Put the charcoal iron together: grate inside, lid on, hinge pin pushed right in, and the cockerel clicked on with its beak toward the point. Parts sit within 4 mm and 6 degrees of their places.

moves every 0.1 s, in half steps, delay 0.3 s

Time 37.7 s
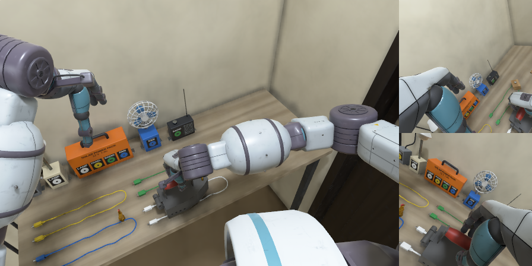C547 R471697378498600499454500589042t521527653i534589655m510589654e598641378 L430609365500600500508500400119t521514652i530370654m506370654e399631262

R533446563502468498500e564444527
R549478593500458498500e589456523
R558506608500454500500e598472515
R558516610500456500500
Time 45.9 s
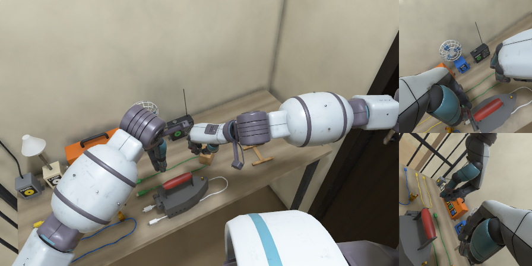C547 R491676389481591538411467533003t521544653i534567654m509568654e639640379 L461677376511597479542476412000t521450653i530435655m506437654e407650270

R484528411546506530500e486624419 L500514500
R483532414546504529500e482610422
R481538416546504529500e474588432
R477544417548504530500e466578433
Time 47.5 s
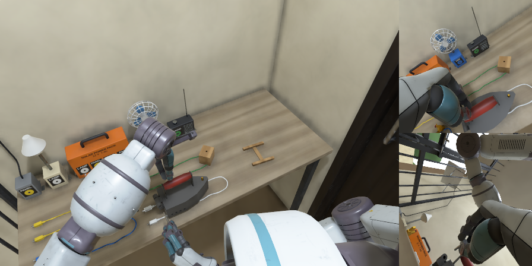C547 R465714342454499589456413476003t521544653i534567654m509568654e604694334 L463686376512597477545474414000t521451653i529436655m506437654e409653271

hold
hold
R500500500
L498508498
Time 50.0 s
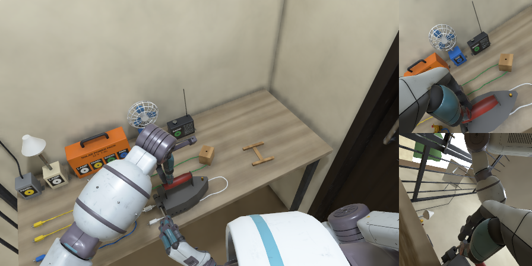C547 R462717347455496589457413474003t522543653i534567654m509567654e602696331 L463691376512597478546475415000t521452653i530437655m506442651e410655269

hold
hold
R496500503
R497500505
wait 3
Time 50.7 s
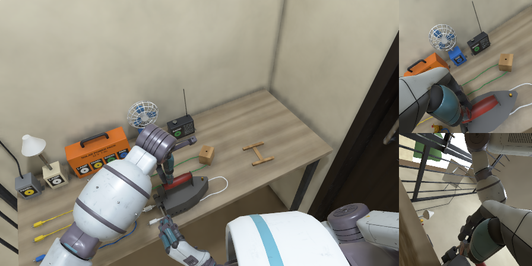C547 R462717348455496589457413474003t522544653i534567654m509567654e602696331 L463691376512597478546475415000t521452653i530437655m506442651e410655269

R495500505
R493500507
R494500509498500498500
R494500511
R494500513
R492500514498500498500
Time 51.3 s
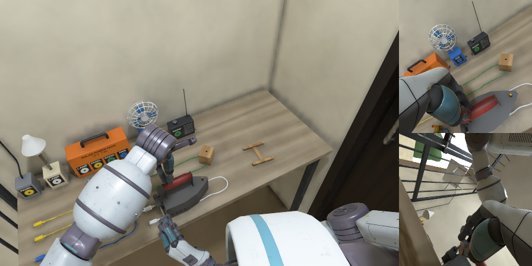C547 R461716348455496589457413474003t521544653i534567654m509567654e601696331 L463691376512597478546475415000t521452653i530437655m506442651e410655269

L506540489
hold
hold
Rt501511496i498495498m500496498
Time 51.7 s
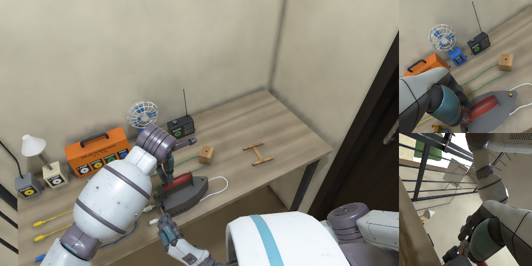C547 R461716349454498589456413476003t521544653i534567654m509567654e601696331 L463691376512597478546475415000t521452653i530437655m506442651e410655268

Rt501505498i499500499m500501499
Rt500499500i500506500m500507500
Rt500496501i500508500m500508501
Ri500507500m501508501
Rt500497501
R500502498t500499500i500501500m500501500
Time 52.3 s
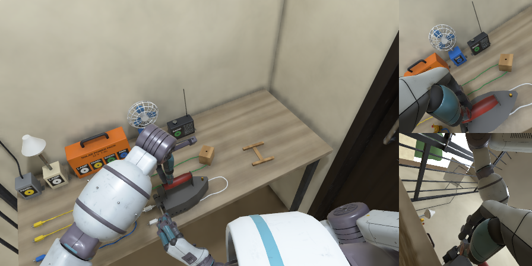C547 R461716350455498589456413476008t522543652i534571654m508571654e601695332 L463691376512597478546475415000t521452653i530437655m506442651e410655269

R504500489
R507500481
R508502478
R509502480
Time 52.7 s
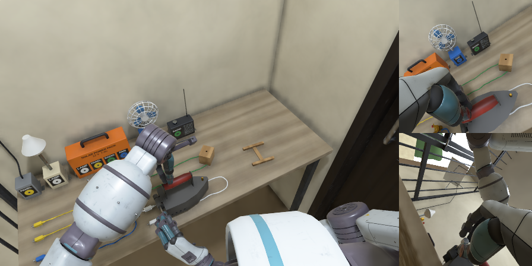C547 R461716350455498589456413476016t521540653i534576654m509577654e602696331 L463691376512597478546475415000t521452653i530437655m506442651e410655269

R507502484
R505502491
hold
R498502500
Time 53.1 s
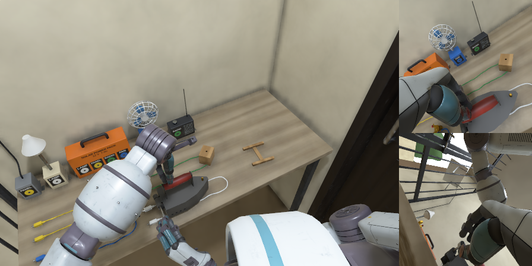C547 R463716345455498589456413476016t522540653i534576654m509576654e604697330 L463691376512597478546475415000t521452653i530437655m506442651e410655268

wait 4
R498504500
hold
hold
R496502503
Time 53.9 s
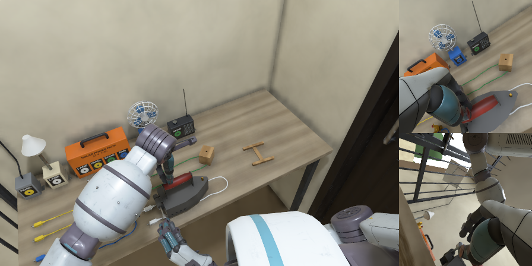C547 R463716344455498589456413476016t522540653i534576654m509576654e604697330 L463691376512597478546475415000t521452653i530437655m506442651e410655268

hold
Ri500500501
Rt518507500i501514503m501506503
Rt547526490i504552498m501535507
Rt560548472i504576484m500573499
Rt543563453i502580465m497590480
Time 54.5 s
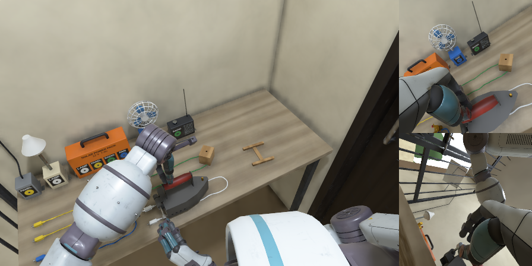C547 R463716344455498589456413476016t522540653i534577655m509576654e604697329 L463691376512597478546475415000t521452653i530437655m506442651e410655268

Rt505565447i500550468m496568473
Rt490542464m497540472
Rt490517486i499502497m499511490
Rt497500501i495486513m500494504
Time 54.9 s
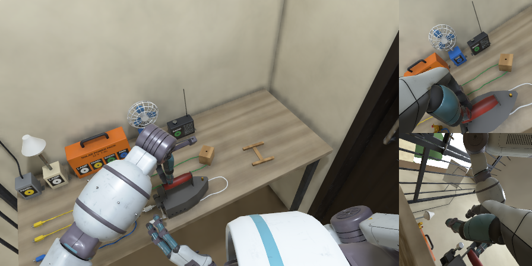C547 R463716344455498589456413476047t589596618i538664634m508662649e604697329 L463691376512597478546475415000t521452653i530437655m506442651e410655268

Rt497483512i488450532m499447525
Rt486466516i490414532m500393504
Rt471452510i495405515m502389459
Rt460447495i499439501m503430439
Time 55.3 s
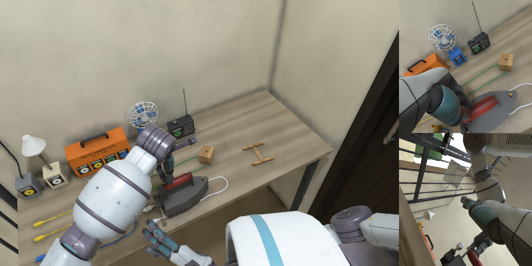C547 R463716344455498589456413476027t577624595i534665632m506677638e604697329 L463691376512597478546475415000t521452653i530437655m506442651e410655268

Rt471463492i499474496m502478456
R498502502t482479493i500494498
Rt493495497i500496499m500499496
Rt498498499
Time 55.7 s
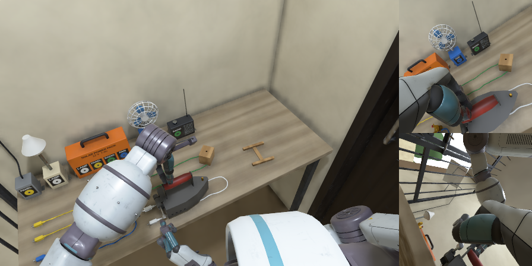C547 R463716344455498589456413476000t544568606i525567656m508556602e604697329 L463691376512597478546475415000t521452653i530437655m506442651e410655268

R497500509t498498498i500496499m500500499
R497500515t498498498i500498500
R497498519i500498499
R497500517i500497499
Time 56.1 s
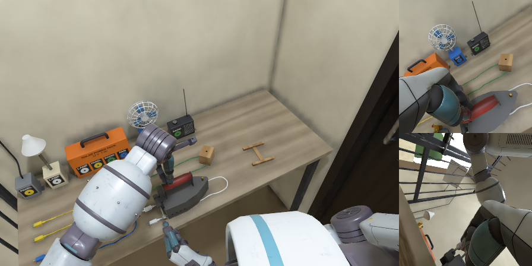C547 R463716344455498589456413476000t532556602i525564655m508554594e604697330 L463691376512597478546475415000t521452653i530437655m506442651e410655268

R493502517
R490504522500500500500i500500501
R487504531i500501500
R488504535
